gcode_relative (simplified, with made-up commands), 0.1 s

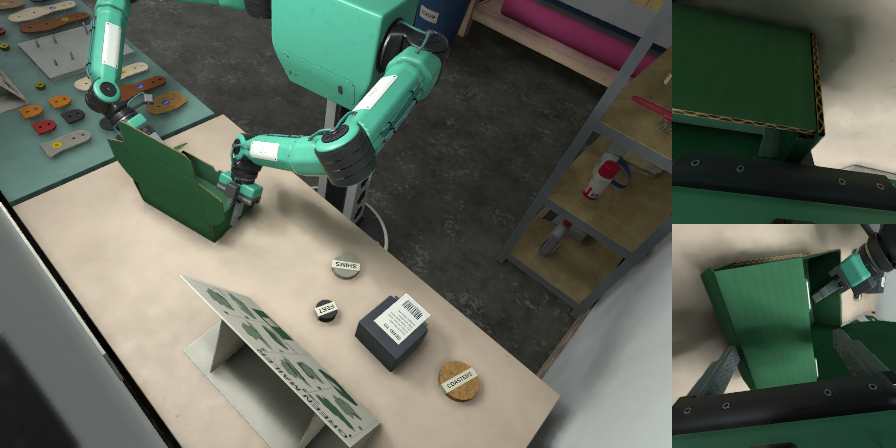R 518 -250 109, -4 76 -65, -2 65 76, 110. L 505 -13 24, 48 3 -87, -6 100 0, 9. Base. Camera 1065 580 987, -58 -29 -76, -55 83 11

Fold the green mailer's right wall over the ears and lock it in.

T1 G91 G1 X0.1 Y2.1 Z-1.3 A0.2 B0.0 C0.0 S85.0
T2 G91 G1 X0.0 Y0.0 Z0.0 A0.0 B0.0 C0.0 S6.8
